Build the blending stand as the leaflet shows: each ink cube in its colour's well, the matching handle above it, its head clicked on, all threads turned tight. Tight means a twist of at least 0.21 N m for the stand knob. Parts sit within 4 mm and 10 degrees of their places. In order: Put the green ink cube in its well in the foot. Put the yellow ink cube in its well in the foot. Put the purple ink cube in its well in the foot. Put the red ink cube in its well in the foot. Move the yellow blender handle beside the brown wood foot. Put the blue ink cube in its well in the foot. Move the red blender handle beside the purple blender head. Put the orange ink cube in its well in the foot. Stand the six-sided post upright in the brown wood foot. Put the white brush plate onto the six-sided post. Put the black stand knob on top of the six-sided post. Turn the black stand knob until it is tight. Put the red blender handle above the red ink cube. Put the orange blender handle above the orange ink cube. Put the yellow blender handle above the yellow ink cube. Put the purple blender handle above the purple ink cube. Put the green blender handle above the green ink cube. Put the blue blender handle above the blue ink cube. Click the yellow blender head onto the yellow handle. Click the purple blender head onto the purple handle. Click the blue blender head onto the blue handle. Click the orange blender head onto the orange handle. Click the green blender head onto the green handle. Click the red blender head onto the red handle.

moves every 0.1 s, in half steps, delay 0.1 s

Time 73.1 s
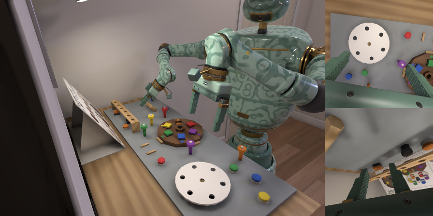C526 R464613496427569502497500400040e503556565 L528577378480598491458500591110e602556373

R421536540497480529500
R422540553496482524500
R431538545496486519500
R442532528498490513500
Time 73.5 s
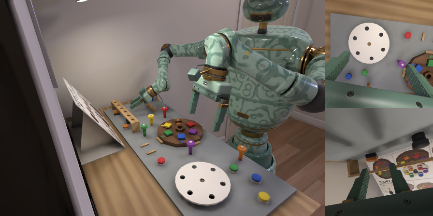C526 R447619502414550490512500401040e507557571 L528577378480598491458500591110e602556373

R462522513499494509500
R484510506
hold
hold
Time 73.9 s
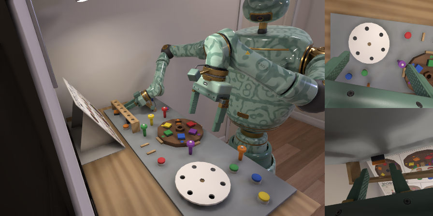C526 R438624506411543485516500401040e507558570 L528577378480598491458500591110e602556373

hold
R498502499
R494502498
R491504499
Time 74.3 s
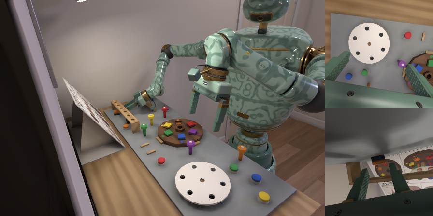C526 R438625506411543485516500401040e507558570 L528577378480598491458500591110e602556373

R491504499
R491504499
R491502499
R491504499
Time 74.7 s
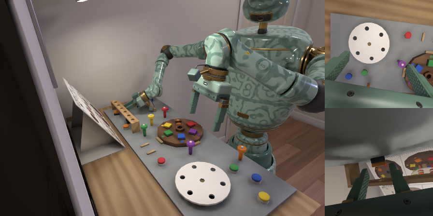C526 R436626506411543485516500401040e506559569 L528577378480598491458500591110e602556373

R491504499
R491504499
R489504498e492496490
R489504498
